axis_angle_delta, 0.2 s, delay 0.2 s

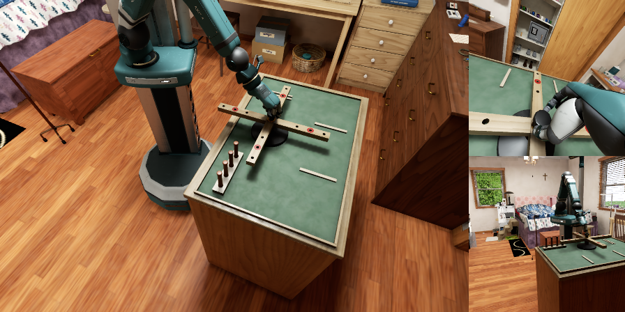R 306 525 119, -19 22 -96, 75 66 0, 19, tips 16 23 124, 16 69 125, 7 45 63. Base. Camera 1004 405 767, -61 -2 -79, -2 100 -1

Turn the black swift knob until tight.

position: 0.2 -0.1 0.0; rotation: 0.49 0.46 -0.74 2.7; gripper: 0.3; thumb: 0.7 1.7 -0.4; index: 0.1 -1.4 -0.3; middle: 0.0 -0.1 0.1
base: 0.0 0.0 0.0
